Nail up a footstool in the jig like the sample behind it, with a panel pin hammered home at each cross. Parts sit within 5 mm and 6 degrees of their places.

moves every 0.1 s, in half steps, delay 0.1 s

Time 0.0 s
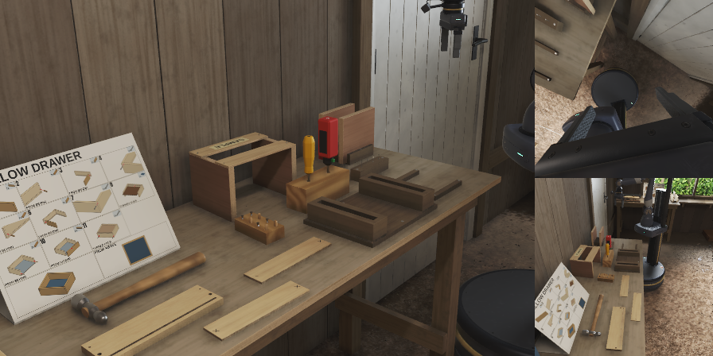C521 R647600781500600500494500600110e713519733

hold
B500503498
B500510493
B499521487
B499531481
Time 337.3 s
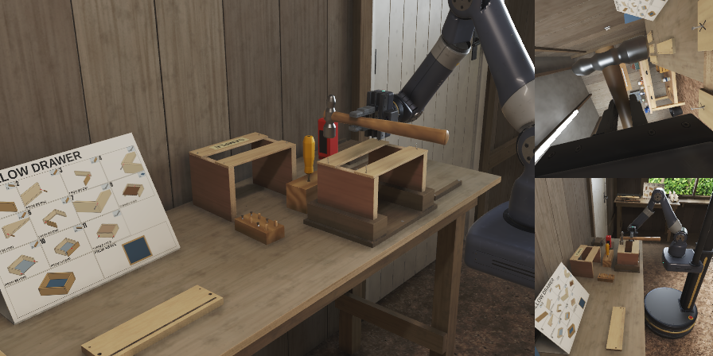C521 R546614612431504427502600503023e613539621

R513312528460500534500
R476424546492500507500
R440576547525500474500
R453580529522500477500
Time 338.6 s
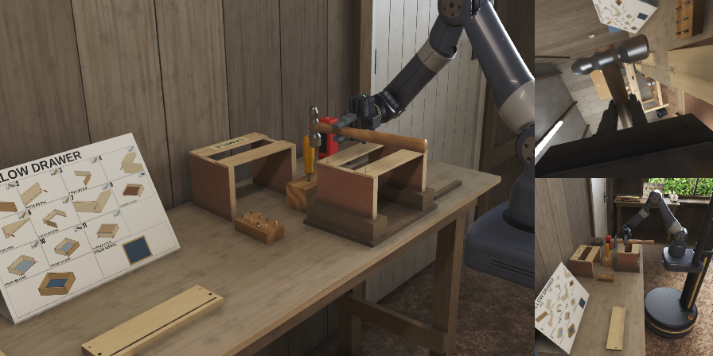C521 R538614620432509427505600508023e611541622

R570364460462500537500
R548410474475500526500
R510514487500500500500
R480672482538500463500
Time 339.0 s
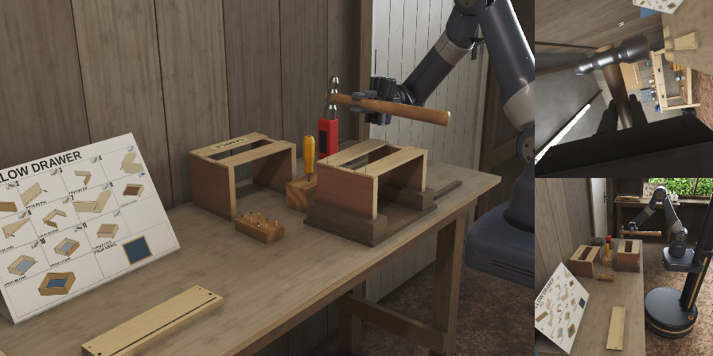C521 R548595614432484429488599489023e617535617

R476728475553500450500
R501518498506498496500
R525302523456500541500
R527312522458500538500
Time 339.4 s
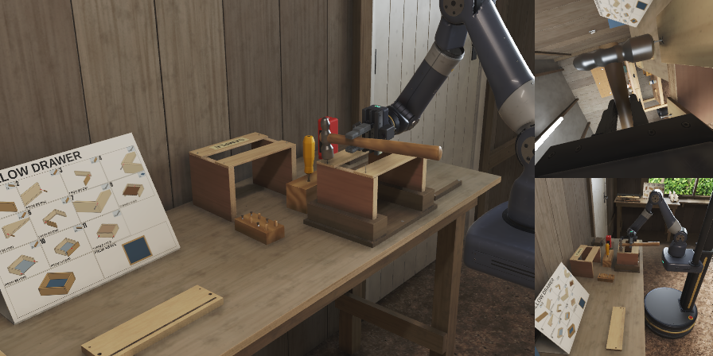C521 R545611612431500427499600501023e612540621

R512448503489500510500
R485634486530500470500
R474744475556500447500
R494570493516500485500
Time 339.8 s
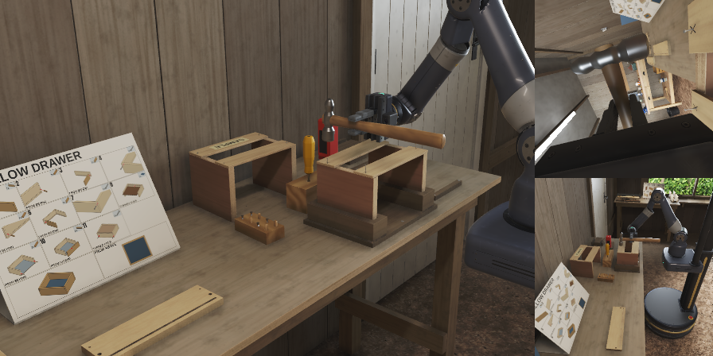C521 R545616612432506427503600505023e614538619

R519322520460502537500
R526296524454500540500
R516414508
R490598489521500479500
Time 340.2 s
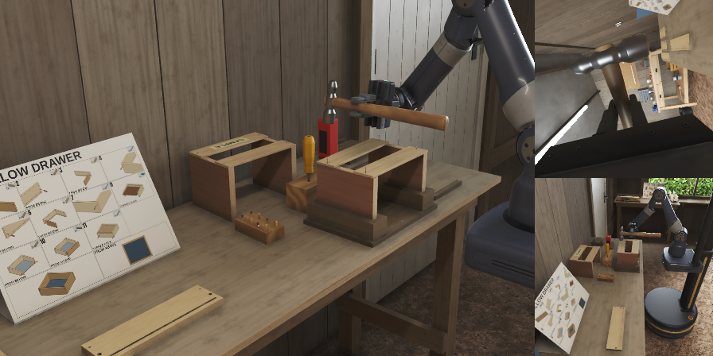C521 R548596614433484428488599489023e616536618

R474746475556502447500
R491618487527500475500
R517354515469500532500
R526284524452500546500
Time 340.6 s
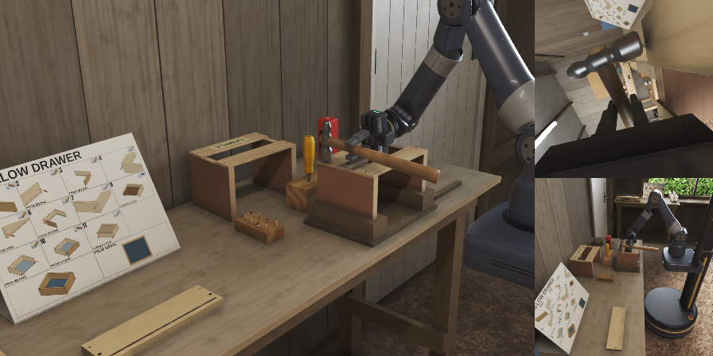C521 R545618611432507427504600506024e611541622

R519384511476498526500
R494564493512500488500
R475730477550502451500
R486666482537500464500
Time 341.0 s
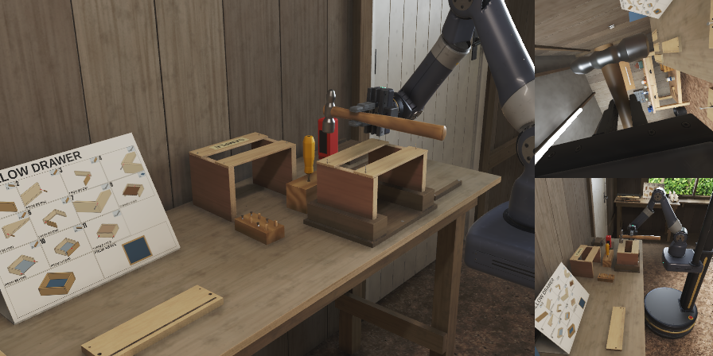C521 R546610613431498427498600499023e615537619

R512406508482500520500
R526282525451500543500
R522358515470498530500
R499526497505500494500
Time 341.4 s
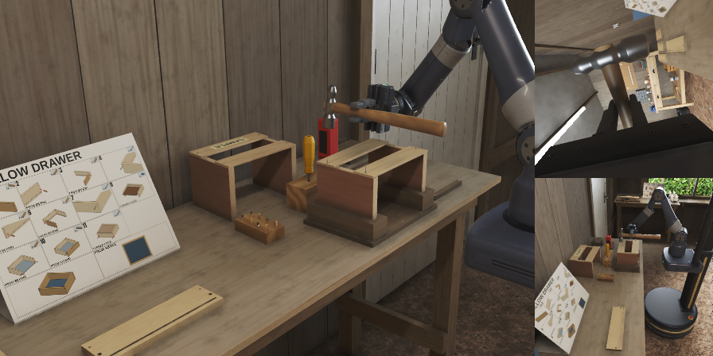C521 R548597614432485428488599490023e616536618

R477700478545500457500
R482698478545500457500
R505462503491500509500
R513312533459502536500
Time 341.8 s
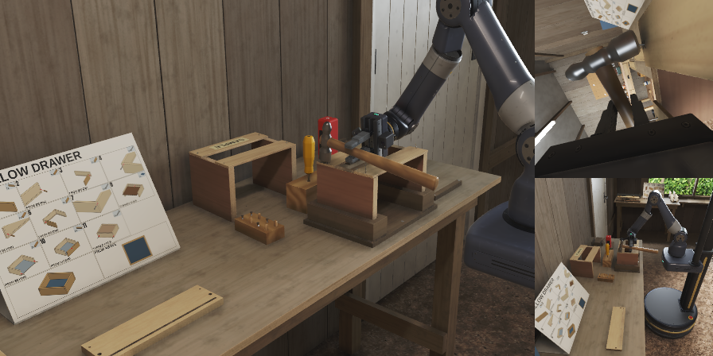C521 R545623611432512428506599511025e610542622

R475420548489500508500
R441570545525500474500
R453578529522500477500
hold
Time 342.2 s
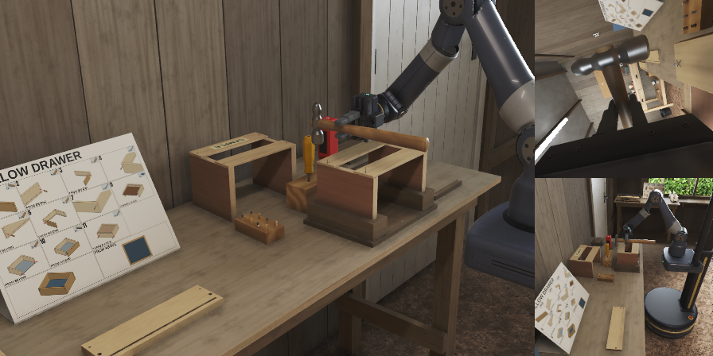C521 R538614620432509427506600507023e611541622

hold
hold
R502498501501500503500
hold
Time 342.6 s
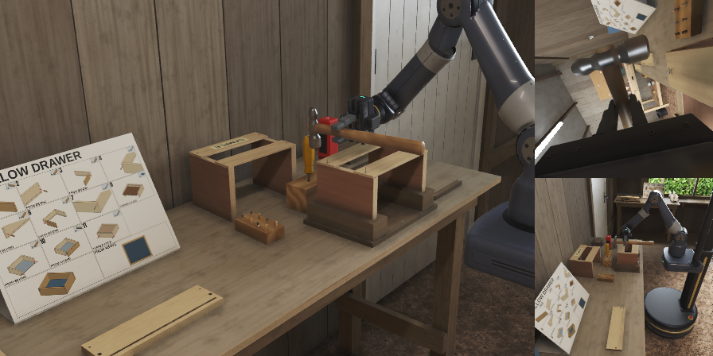C521 R537615620432511427507599508023e610542622

R503496499
hold
hold
R549422486477478520500
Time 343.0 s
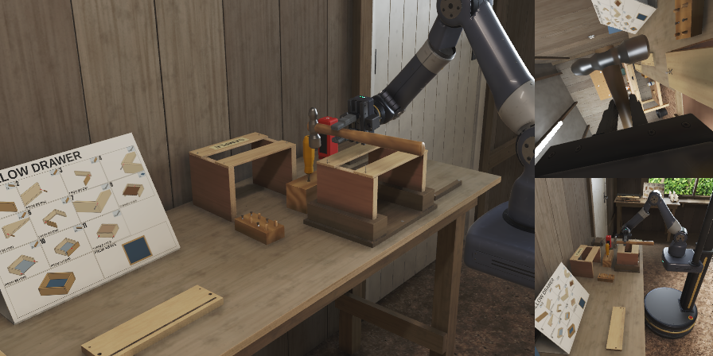C521 R537615620432510427506599508023e610542622

R589358476456462537500
R571392485467472528500
R522488491493488506500
R488640479535498477500
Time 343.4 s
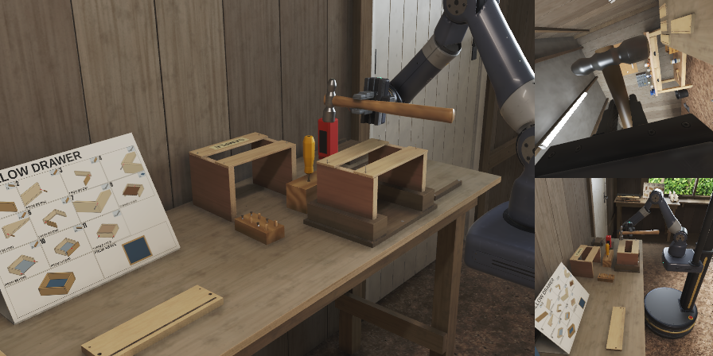C521 R550596617447484417490599487023e613540622

R480744468565500460500
R498572490519500489500
R517322524456502528500
R521296530449500529500
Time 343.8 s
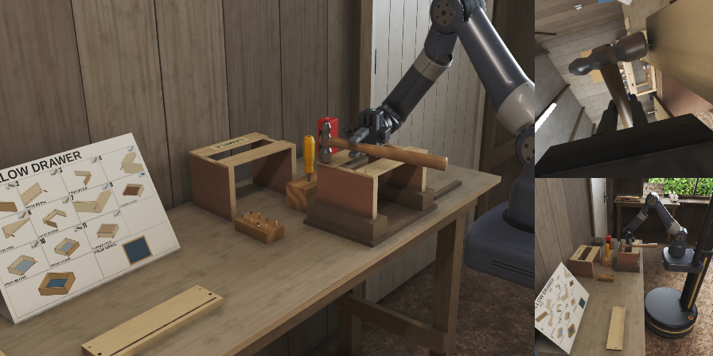C521 R548607615446494416496600496023e611543624

R515416510
R491598487524500483500
R479744470564500458500
R493622486534500481500
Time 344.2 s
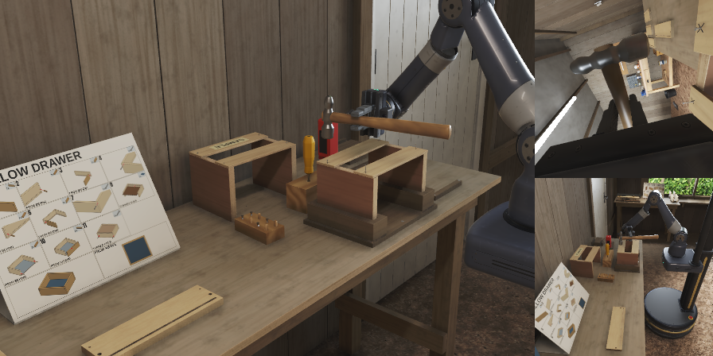C521 R548614615446502416501600502023e611542624

R514356518466502526500
R522282528444502533500
R518384513472498518500
R497562492517500488500
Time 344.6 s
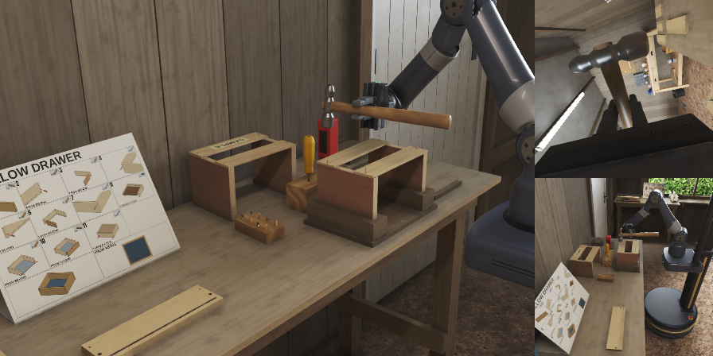C521 R549597617447484417491599487023e612541623

R480728473560502462500
R490664480543500474500
R511406510479498517500
R519280529443500531500
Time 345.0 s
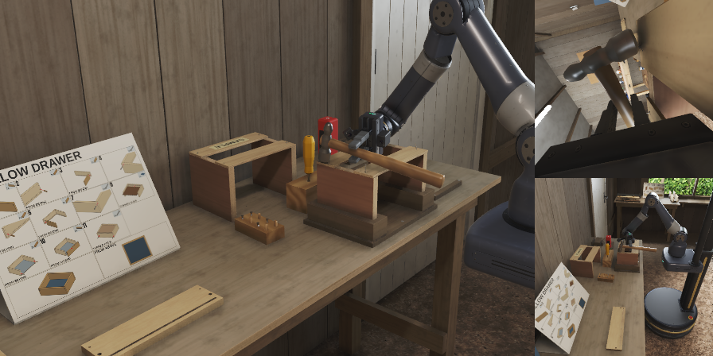C521 R547622613447510416503600509024e607546626

R519352520463500522500
R502524496504500495500
R483698474551500467500
R485696475553500468500
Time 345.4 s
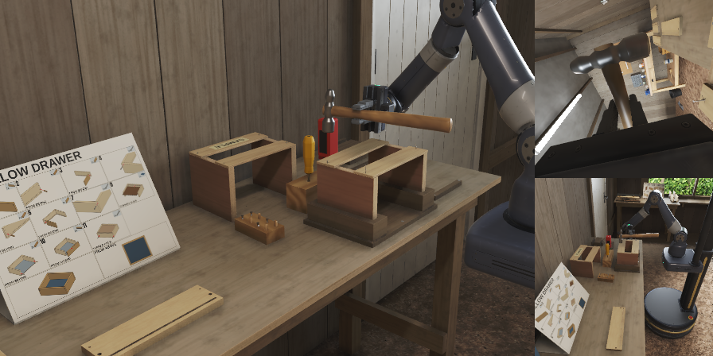C521 R548608615446496416497600497023e612542624

R505460504490500506500
R518292528444500529500
R520328523457500526500
R508482502496500503500
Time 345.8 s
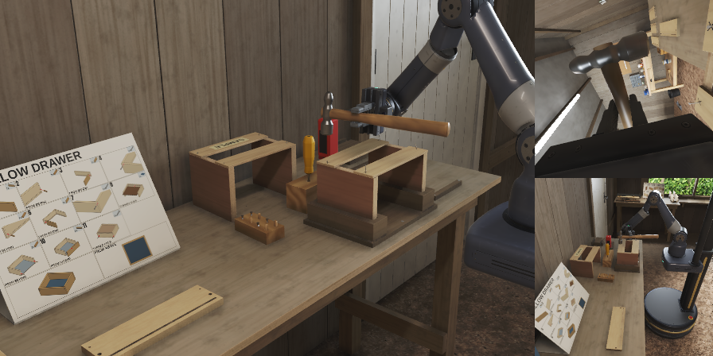C521 R549599617447486416491599489023e611542624

R487664481542500471500
R482726474558500461500
R502512496503500499500
R511310528453502529500
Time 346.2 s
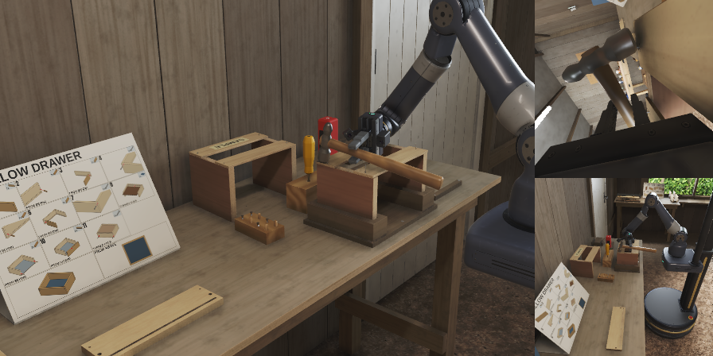C521 R547627613447516416506599515029e607547626

R501504498498498499500
hold
hold
hold
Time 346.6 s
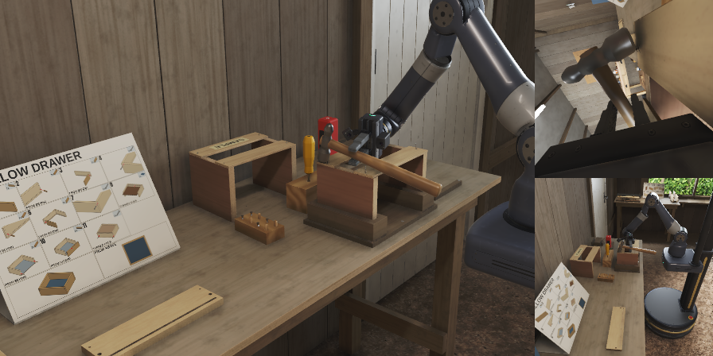C521 R547627612448516416503599516027e607546626

R502500501
R502494501
R502482501
R500468504495502496500
R494462508495502497500
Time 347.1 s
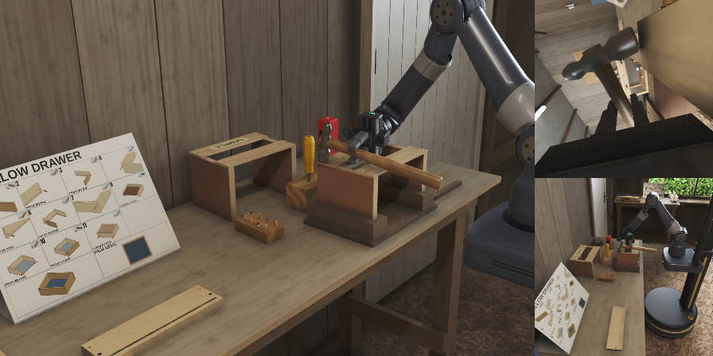C521 R547625613448516416505599516025e607546625

R486464515493500497500
R477468525492500498500
R472472531492502498500
R470476530491502500500
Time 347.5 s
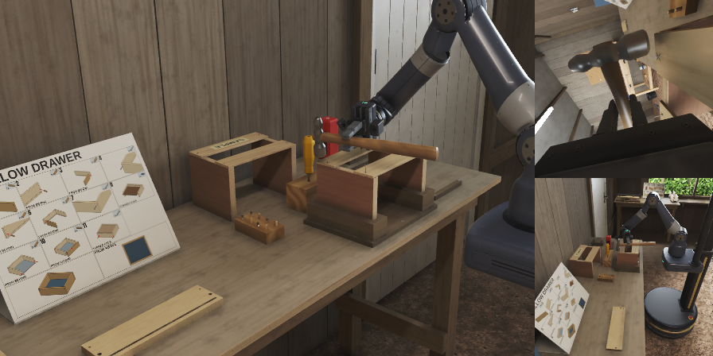C521 R543619617448513416507599511023e608545625

R475482524493502501500
R488488512
hold
hold
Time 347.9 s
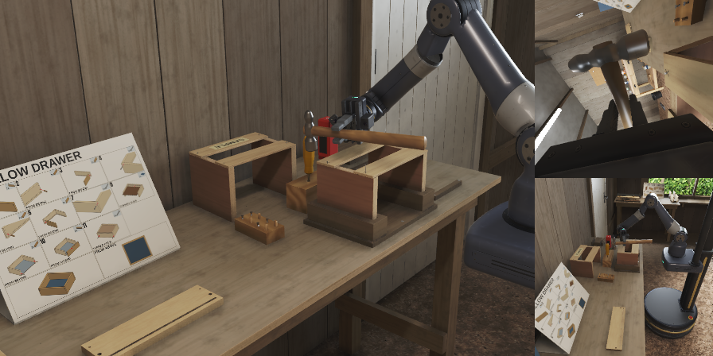C521 R538616621447510416508599507023e606547626

hold
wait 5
R547416480474502512500
R586348463449502523500
R568382473463502518500
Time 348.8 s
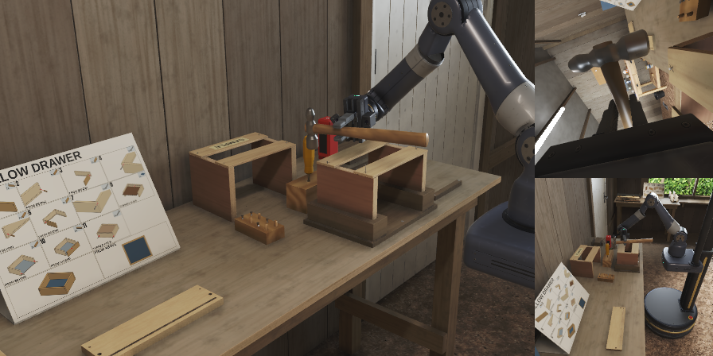C521 R541610620446502416505600499023e609545625

R520484490492500503500
R484634482533500478500
R474746466564500458500
R493592486527498484500
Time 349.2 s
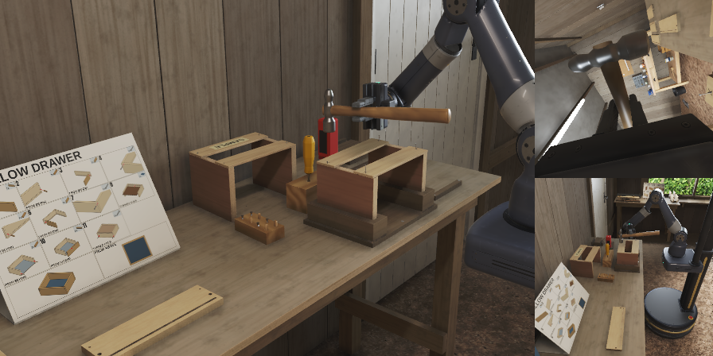C521 R547616613445506417510599500023e608544625

R518340522461500526500
R527284533444500533500
R519390516474498518500
R495558491513500491500
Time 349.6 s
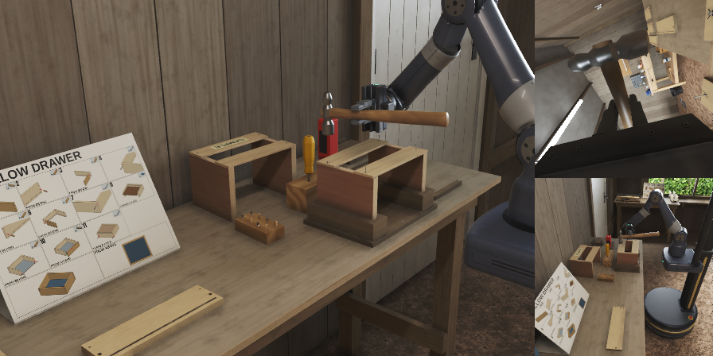C521 R549599616446488417500599486023e613539622

R477718469556502462500
R485676475548500470500
R510432507485500513500
R524286534443502531500
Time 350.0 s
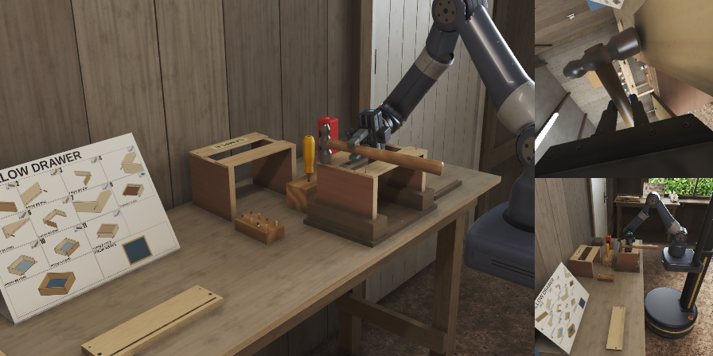C521 R547624612446515417512599510026e608544624

R523334526459498525500
R506486501496498503500
R483658476540502472500
R478732467559502459500
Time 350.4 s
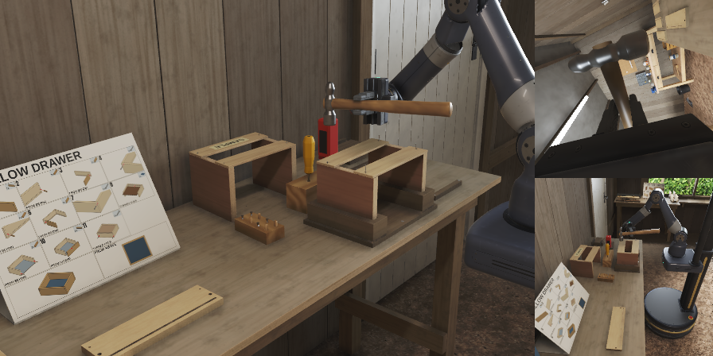C521 R549599616446489417500599487023e613540622

R499538493512500494500
R520312527452500530500
R502504496497500501500
hold
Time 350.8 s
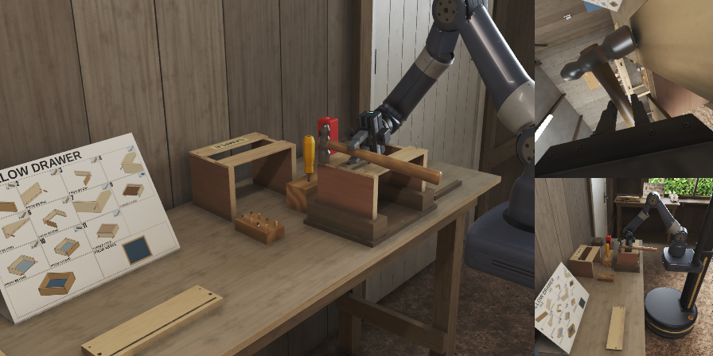C521 R546625612446517418514598511027e608544624

hold
hold
hold
R502488501
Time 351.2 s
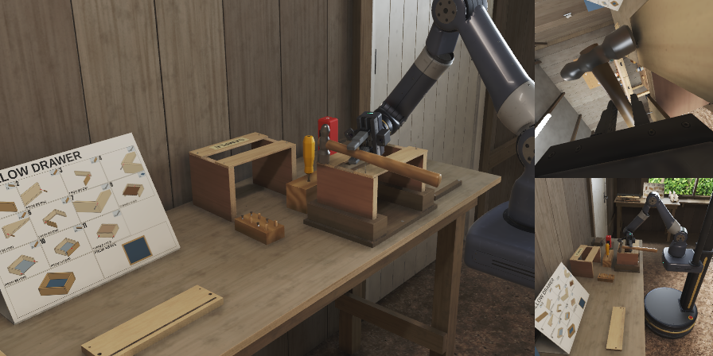C521 R546625611446517418512598512027e608544624

R502474501
R497464505496504498500
R490466513496506500500
R476470522496510505500
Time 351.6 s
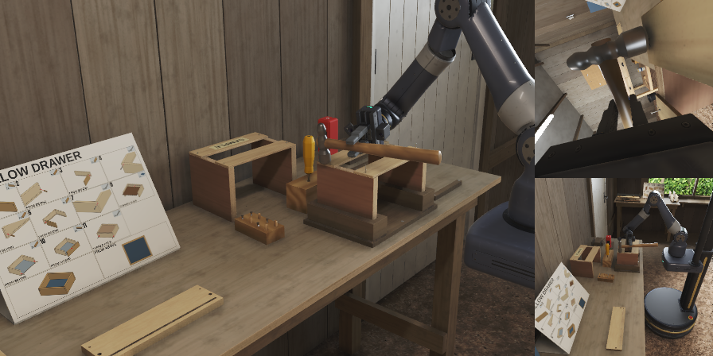C521 R545621612445516418513599510023e609542623

R467476528497514507500
R464482529496516509500
R470486526498514510500
R484490515
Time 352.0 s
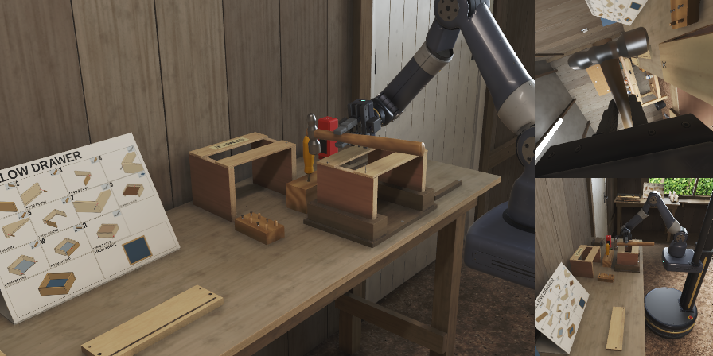C521 R538617618436511424509599506023e609543623

hold
hold
hold
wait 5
R555416486475484519500
